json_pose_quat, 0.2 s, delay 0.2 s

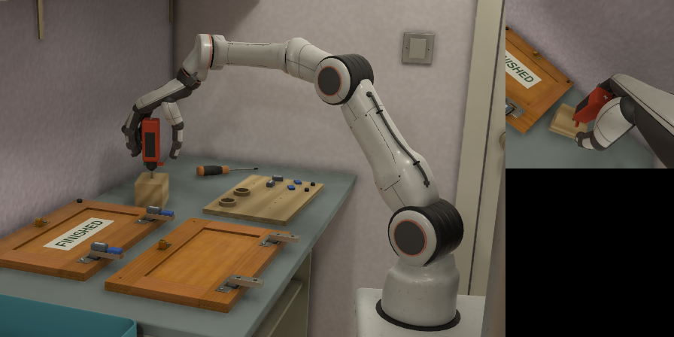R 704 -376 941, 1 0 -100, 100 -7 1, 80, tips 21 16 176, 30 117 178, 6 117 178, -18 118 173, -39 121 155. Camera 274 1383 1391, 10 -96 -26, -99 -11 3
{"arm": {"position": [0.704, -0.376, 0.941], "rotation": [0.005, 0.731, 0.682, 0.004], "gripper": 0.080, "thumb": [0.021, 0.016, 0.176], "index": [0.030, 0.117, 0.178], "middle": [0.006, 0.117, 0.178], "ring": [-0.018, 0.118, 0.173], "little": [-0.039, 0.121, 0.155]}}

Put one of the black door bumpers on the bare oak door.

{"arm": {"position": [0.705, -0.428, 0.943], "rotation": [0.001, 0.703, 0.712, 0.000], "index": [0.030, 0.117, 0.177], "middle": [0.005, 0.118, 0.177]}}
